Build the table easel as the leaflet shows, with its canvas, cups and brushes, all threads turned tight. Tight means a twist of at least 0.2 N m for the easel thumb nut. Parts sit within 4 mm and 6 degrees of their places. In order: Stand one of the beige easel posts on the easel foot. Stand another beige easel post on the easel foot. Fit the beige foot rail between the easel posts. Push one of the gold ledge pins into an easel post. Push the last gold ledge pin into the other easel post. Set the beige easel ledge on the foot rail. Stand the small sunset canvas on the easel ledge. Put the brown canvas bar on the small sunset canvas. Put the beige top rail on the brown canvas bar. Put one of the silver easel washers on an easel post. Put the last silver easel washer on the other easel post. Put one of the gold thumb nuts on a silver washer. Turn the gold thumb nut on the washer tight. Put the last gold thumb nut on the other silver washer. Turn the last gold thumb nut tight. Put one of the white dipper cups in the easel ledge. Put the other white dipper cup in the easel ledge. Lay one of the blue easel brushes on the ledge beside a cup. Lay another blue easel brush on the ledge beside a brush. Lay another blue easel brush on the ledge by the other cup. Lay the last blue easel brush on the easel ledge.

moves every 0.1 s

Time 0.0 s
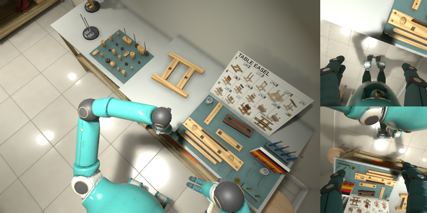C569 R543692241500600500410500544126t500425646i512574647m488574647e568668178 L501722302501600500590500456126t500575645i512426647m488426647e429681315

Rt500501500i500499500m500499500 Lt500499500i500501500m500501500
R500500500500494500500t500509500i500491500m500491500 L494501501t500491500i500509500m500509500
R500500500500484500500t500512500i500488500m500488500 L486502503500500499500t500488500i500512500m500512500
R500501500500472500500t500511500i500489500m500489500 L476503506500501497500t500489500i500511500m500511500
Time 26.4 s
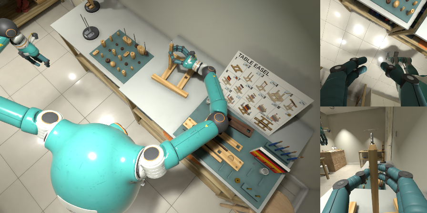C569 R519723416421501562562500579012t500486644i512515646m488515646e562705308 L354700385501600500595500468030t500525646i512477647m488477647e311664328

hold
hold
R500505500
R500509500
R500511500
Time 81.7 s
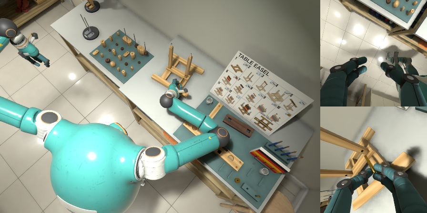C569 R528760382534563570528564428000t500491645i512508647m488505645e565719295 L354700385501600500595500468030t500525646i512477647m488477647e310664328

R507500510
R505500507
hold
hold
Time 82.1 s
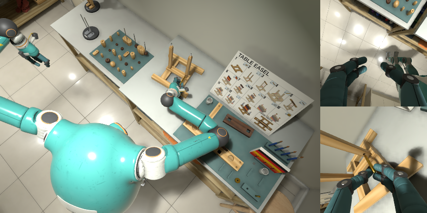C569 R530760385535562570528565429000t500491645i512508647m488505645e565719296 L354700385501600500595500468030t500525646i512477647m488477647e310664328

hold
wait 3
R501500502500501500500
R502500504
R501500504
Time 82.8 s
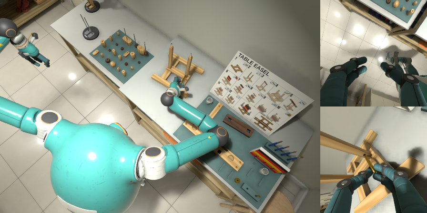C569 R531760386536562570527565429000t500491645i512508647m488505645e565719296 L354700385501600500595500468030t500525646i512477647m488477647e310664327

R501500503
R502500503
R502500503
R501500502
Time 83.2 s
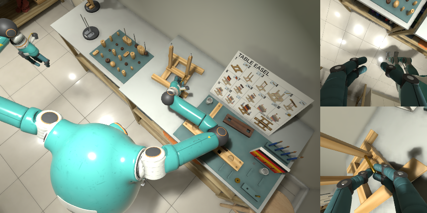C569 R531760387536562570527565429000t500491645i512508647m488505645e565719296 L354700385501600500595500468030t500525646i512477647m488477647e310664327

R501500502
hold
hold
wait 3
R502500504
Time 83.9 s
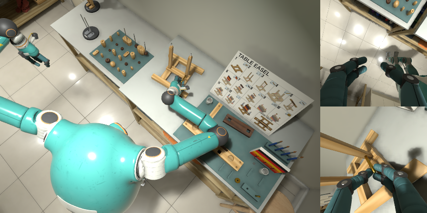C569 R532760387536562570527565429000t500491645i512508647m488505645e565719297 L354700385501600500595500468030t500525646i512477647m488477647e310664328

R505500507
R506499508
R506499508
R506500508
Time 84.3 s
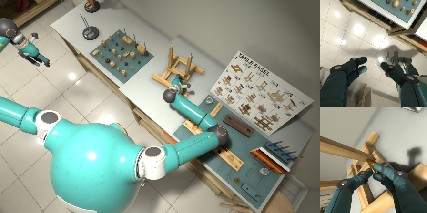C569 R534760391536562570527565429000t500491645i512508647m488505645e564719297 L354700385501600500595500468030t500525646i512477647m488477647e310664328

R505500508
R505500508
R505500508500499500500
R503500505
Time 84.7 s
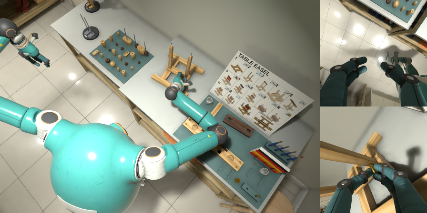C569 R536760394535562570527565429000t500491645i512508647m488505645e564719298 L354700385501600500595500468030t500525646i512477647m488477647e310664328

hold
hold
hold
hold
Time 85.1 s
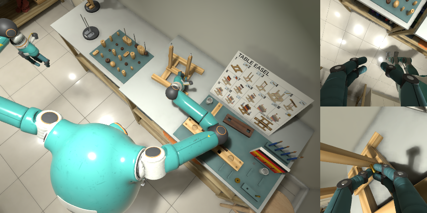C569 R537760395535562570528565429000t500491645i512508647m488505645e564719298 L354700385501600500595500468030t500525646i512477647m488477647e310664328

hold
hold
hold
Rt500501500i500497499
Rt500501500i500499500
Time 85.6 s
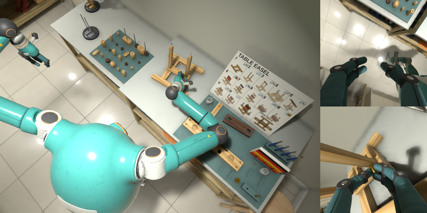C569 R537760394535562570528565429000t500490645i512508647m488505645e564719298 L354700385501600500595500468030t500525646i512477647m488477647e310664328

Rt500498500i500502500m500502500
Rt500497500i500503500m500503500
Rt500496499i500504499m500505500
Rt500495500i500506500m500506501
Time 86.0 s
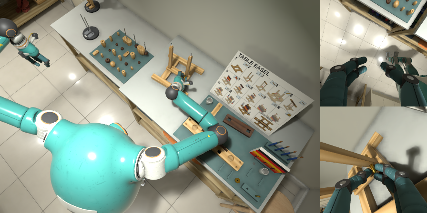C569 R537760394535562570528565429006t500487645i512511647m488508645e564719298 L354700385501600500595500468030t500525646i512477647m488477647e310664328

Rt500497500i500504499m500506501
hold
Rm500503501
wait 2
R495499492t500495500i500505500m500506500
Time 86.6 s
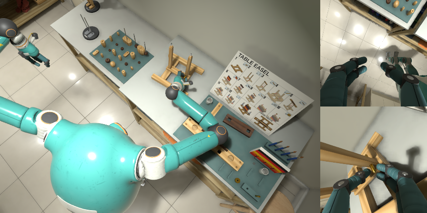C569 R537760394535562570528565429012t500485645i512515646m488514646e564719298 L354700385501600500595500468030t500525646i512477647m488477647e310664328

R491497484
R493495482499500499500i500504500e504494495
R499493482498499498500
R508492477497497497500
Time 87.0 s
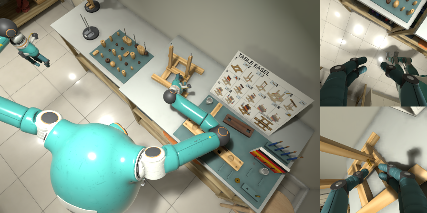C569 R534758387535562570529564429022t500480645i512519646m488519646e566717295 L354700385501600500595500468030t500525646i512477647m488477647e310664328

R518493470495495497500
R526492462493494496500
R531492457492494496500
R532492455491494497500
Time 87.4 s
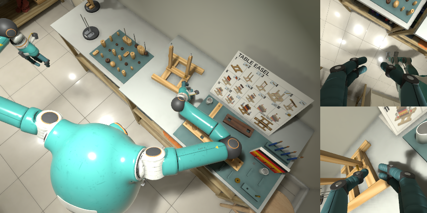C569 R542755374534566567537557426022t500480645i512519646m488519646e573703278 L354700385501600500595499468030t500525646i512477647m488477647e310664327

R532493455489493497500
R532493455488493497500
R532493454487493498500
R531493454485493498500
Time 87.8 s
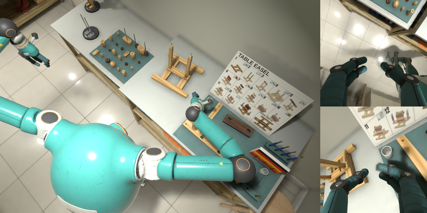C569 R556752354530574560547543423022t500480645i512519646m488519646e571680256 L354700385501600500595499468030t500525646i512477647m488477647e310664327

R531493453484493498500
R531494454482492498500e477461469
R530494454480492499500e478470475
R529494454478491500500e482478482
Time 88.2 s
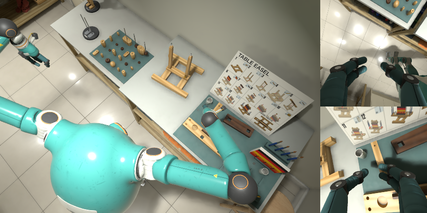C569 R569749334526586543557522421022t500480645i512519646m488519646e561662243 L354700385501600500595499468030t500525646i512477647m488477647e310664328

R528496453476491500500
R527497453474491500500
R525499452473491502500
R525498453472491503500
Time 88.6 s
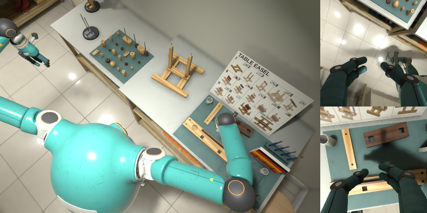C569 R582746310521597508568492427022t500480645i512519646m488519646e557657240 L354700385501600500595500468030t500525646i512477647m488477647e310664328

R525499452471492504500
R525500452472494505500
R525500452474496505500
R526500452476498505500
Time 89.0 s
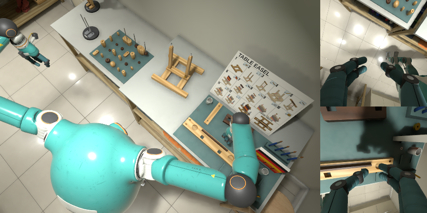C569 R592746288514595471575470441022t500480645i512519646m488519646e559659243 L354700385501600500595500468030t500525646i512477647m488477647e310664328

R526500452478499505500
R526501452481500505500
R527501452484502505500
R528502452486503504500
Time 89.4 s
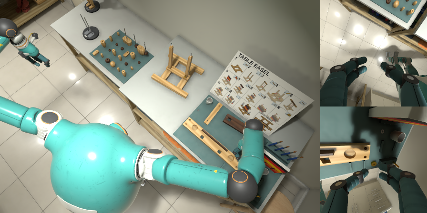C569 R603745266506583445578461450022t500480645i512519646m488519646e562661245 L354700385501600500595499468030t500525646i512477647m488477647e310664328

R528503452488503503500
R527504453490503503500
R526505454492503502500
R520509461493502501500
